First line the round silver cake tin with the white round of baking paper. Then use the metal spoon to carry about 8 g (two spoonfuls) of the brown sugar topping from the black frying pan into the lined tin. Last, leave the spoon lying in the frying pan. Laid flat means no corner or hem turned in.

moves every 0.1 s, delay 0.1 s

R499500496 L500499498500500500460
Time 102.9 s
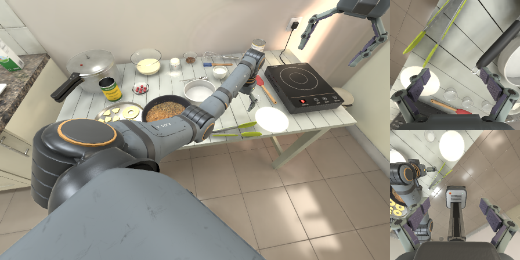C556 R582555345500600500577500436106e563524270 L552637381500600500423500563106e501593318

L497498499500502499460
L492498500501504499460
L482498502502510497460
R499500495 L471499504503516496461
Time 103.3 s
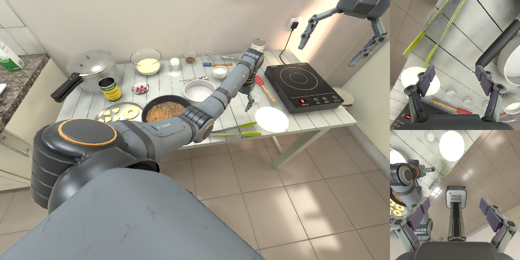C556 R582555345500600500577500436106e563525270 L551637381501600500424501565082e500593318

L461499505503521495500
L455499506504524494500
L452498507504525494500
L452498507504526494500
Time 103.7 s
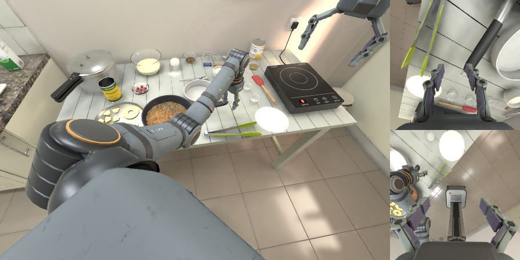C556 R582555345500600500577500437106e563525270 L540637383507600503440502580050e491601318

L452498507504526494500
L453499507504527494500
L456503506503525494500
L461508506503522495500
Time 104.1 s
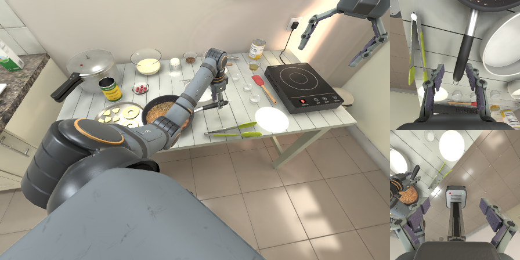C556 R582555345500600500577500437106e563525270 L525637386515599505464501593050e475606319

L471518504502516496500
L481528502501510497500
L490532500
L495529499500502499500
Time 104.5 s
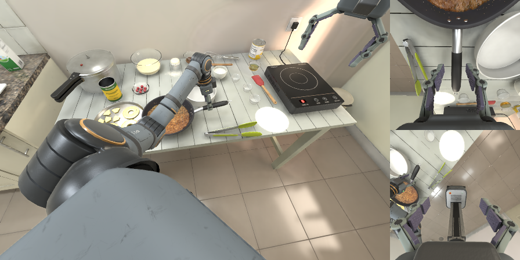C556 R583555345500600500577500437106e564525270 L517643387520598504481500598050e462607319

R500500496 L498520499501501500500
hold
hold
L500500499500500500460
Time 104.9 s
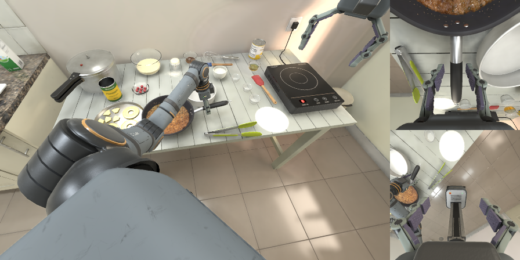C556 R583555345500600500577500437106e563525270 L516650387521598503483500599050e460609317

L500499499500500500460
L500499499500500500460
L500499498500500500460
L500498498500500500466
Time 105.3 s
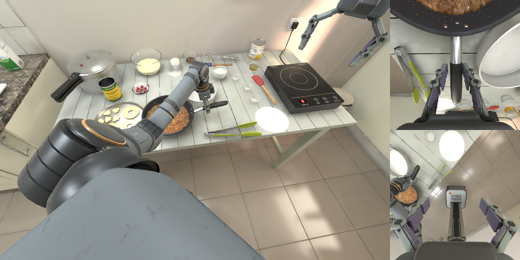C556 R583555345500600500577500437106e563525270 L516650387521598504483500599028e461609317

hold
hold
hold
L500499496500501500500
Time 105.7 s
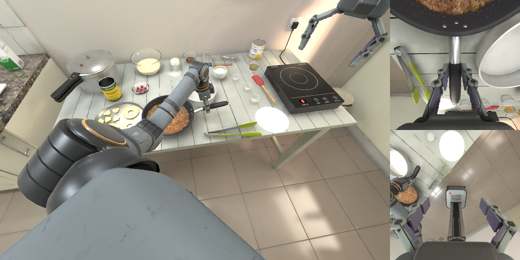C556 R583555345500600500577500437106e563525270 L516650387521598504483500599026e461609317

L501499494500502500500
L503499489500504500500
L505499485500506500500
L507499479500508500500
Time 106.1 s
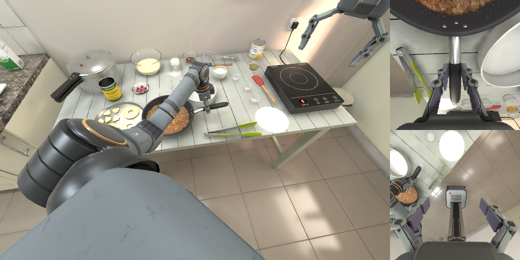C556 R583555345500600500577500437106e563525270 L516650386521598503486500599026e460609317

L509499474500510500500
L510498470500512500500
L511498468499513500500
L511498467499513500500
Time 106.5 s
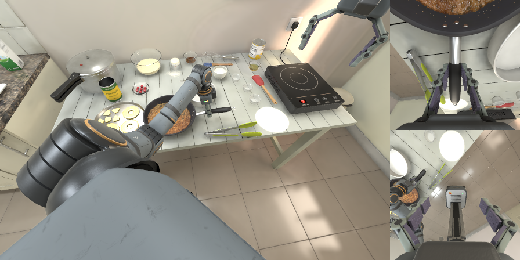C556 R583555345500600500577500437106e564525269 L519650379521598501497499600026e460611313

L510498467499513500500
L509498467499513499500
L508498467500513499500
L507498467500513500500
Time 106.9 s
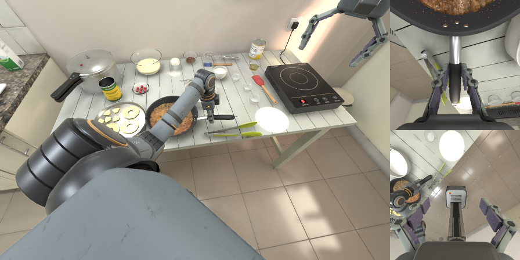C556 R583555345500600500577500437106e564525269 L521650370520598498512500599026e461614309

L506498467500513500500
L505498470499512500500
L505498474499510500500
L504498480499507500500
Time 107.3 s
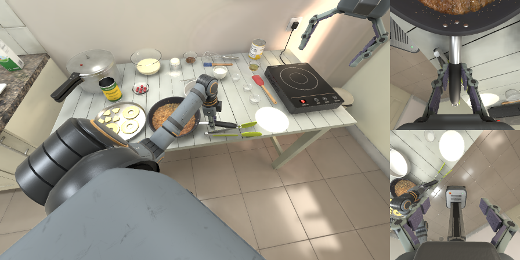C556 R583555345500600500577500437106e563525270 L523650361520598495526499596026e461617304

L503498486500505500522
hold
hold
hold
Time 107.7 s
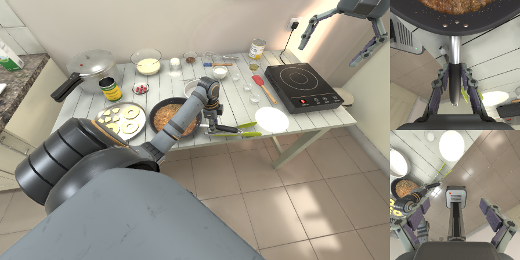C556 R583555345500600500577500437106e563525270 L523650357519598494532500595026e462619301

hold
L501498498
hold
hold
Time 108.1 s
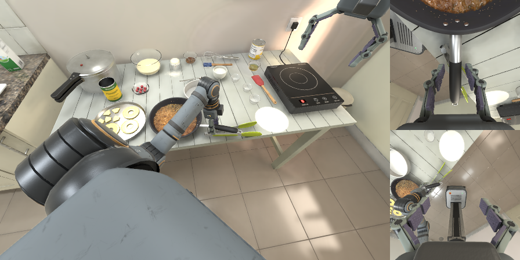C556 R583555345500600500577500437106e563525270 L524650357520598494532500595048e462619301

hold
hold
hold
hold
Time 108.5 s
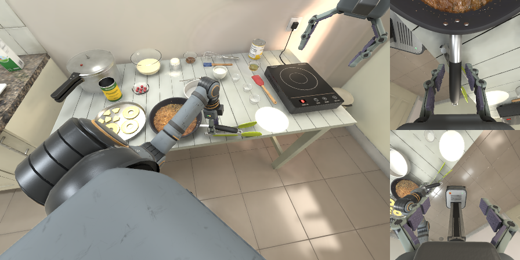C556 R582555345500600500577500437106e563525270 L524650357520598494532500595048e462619301

L500498498
hold
hold
L500498498
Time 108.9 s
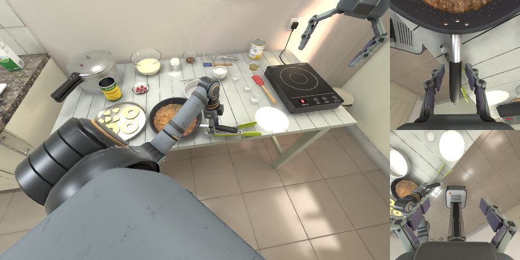C556 R582555345500600500577500437106e563525270 L524650357520598494532500595048e462619301

hold
hold
hold
R501504500502500502470e503511502 L500491499
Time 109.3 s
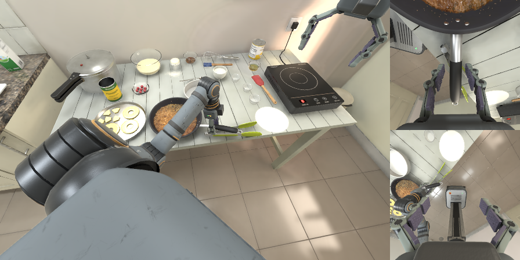C556 R582555345500600500577500437106e563525270 L524650357520598494532500595048e462619301

R502511505505500504500e510522506 L500482499499500500500
R505522514509501509500e515535506 L501468499498498499500
R507533522513501513500e518540504 L502459499496496499512
R509541528517502516500 L504460500492492497500
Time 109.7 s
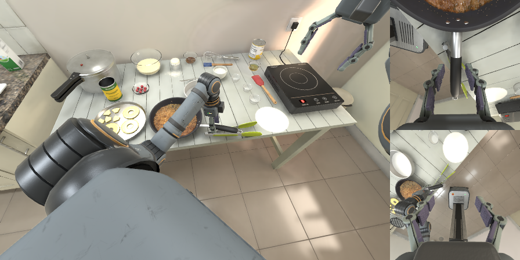C556 R583559348495600505577507437084e565530271 L524644357520598493531500595048e462618303

R510546531519502517500 L505467501488489496500
R511547530520504518500 L506474502484486495500
R512548529520505517500 L507478502482484495500
R513548525520507517500 L508480501481483495500
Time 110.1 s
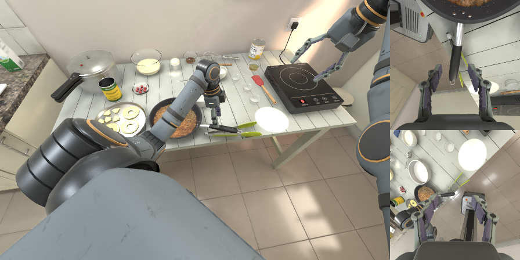C556 R586573358477594524572533438076e571544272 L525634357525595484520511597060e462614310

R515549522521508517500 L509480500480483495500
R516549518520510516500 L509481500480483495500
R519549514520511516500 L509481500481483495500
R520549509519513515500 L508482501481483495500
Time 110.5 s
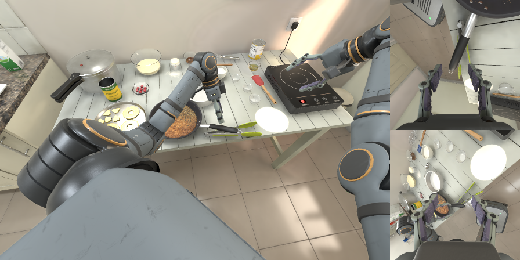C556 R591588365464582545559557442076e576561269 L528629358535589470503531595060e461610316

R521549504519514514500 L508482501481483495500
R523550499518516514500 L508482501481482494500
R524549494518516513500 L508482500481482494500
R525549488517517512500 L508482500481482494500
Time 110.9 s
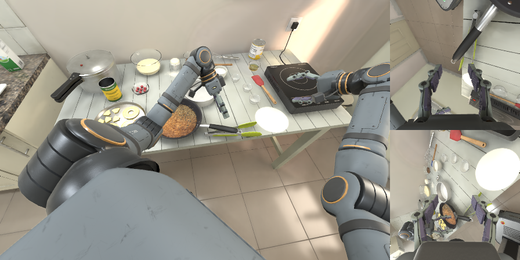C556 R597604368461566565540575448076e578579263 L531623358546579460489550586060e459607319

R525547484516517511500 L508482499481483494500
R523543482514516510500 L508483499481483495500
R520536483511515509500 L508483499481483495500
R515527486508511506500 L508483499481483495500
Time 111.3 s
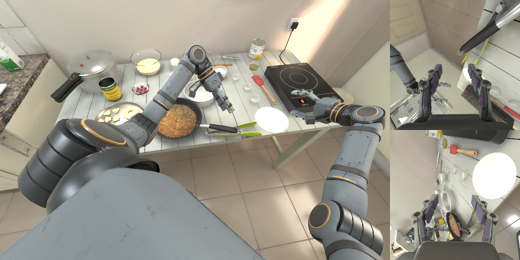C556 R605618364467549580522587456076e577596253 L533618359558567455478567571060e456605321

R510518490506508504500 L508483499481482494500
L507483499481482494500
R502504496 L507483499481482494500
L508483499481483494500
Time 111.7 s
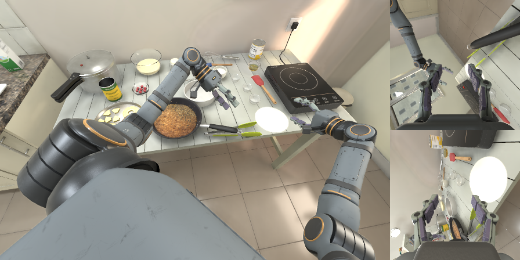C556 R608625361472542586514591460076e575603247 L536613359571554454470581550060e451605321

L508483498481483494500
L509483498481483494500
L508482498481483495500
L508483498481483495500
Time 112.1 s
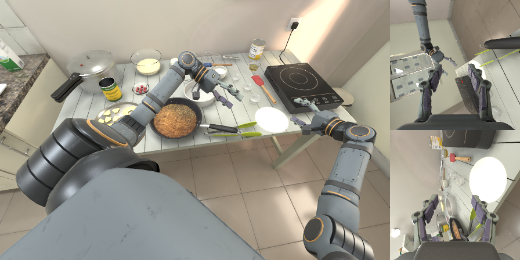C556 R608625361472542586514591460076e575603246 L538609359582541459468591527060e446605319

L508483497481483495500
L509483497481482494500
L509482497481482494500
L509482497481482494500
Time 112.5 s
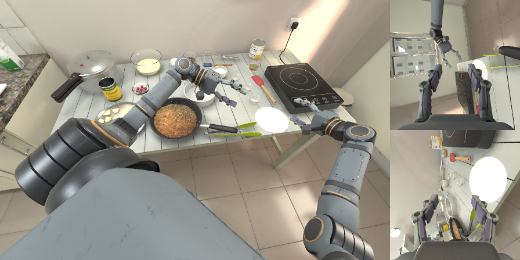C556 R608625361472542586514591460076e575603246 L541603359590528468471596502060e440605316

L508482497481483494500
L509482497481483494500
L509482497481483494500
L509482496481483494500
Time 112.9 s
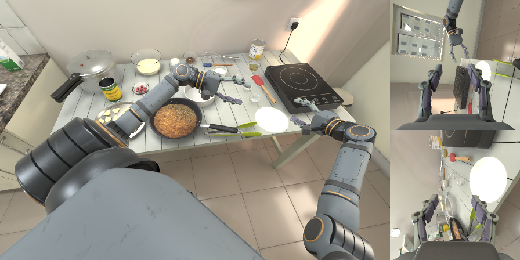C556 R608625361472542586514591460076e576603246 L544598359597517481478595477060e434605313

L509482496481483494500
L509482496481483494500
L509482496481482494500
L510482496481482495500
